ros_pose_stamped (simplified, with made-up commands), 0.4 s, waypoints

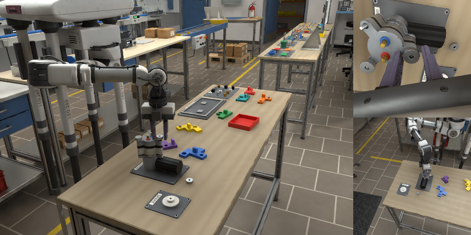R 620 -83 147, 0 -1 -100, 84 55 -1, 31. Base. Camera 1315 -788 628, -60 70 -39, 76 64 -4
pose: {position: {x: 0.6198, y: -0.0833, z: 0.1473}, orientation: {x: -0.477, y: -0.879, z: 0.003, w: 0.001}}
gripper: {position: 0.0310}
base: {forward: 0.0000, left: 0.0000, turn_left: 0.000}

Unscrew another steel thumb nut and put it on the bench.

pose: {position: {x: 0.6197, y: -0.0831, z: 0.1473}, orientation: {x: -0.743, y: -0.670, z: 0.005, w: 0.000}}
gripper: {position: 0.0200}
base: {forward: 0.0000, left: -0.0001, turn_left: 0.000}
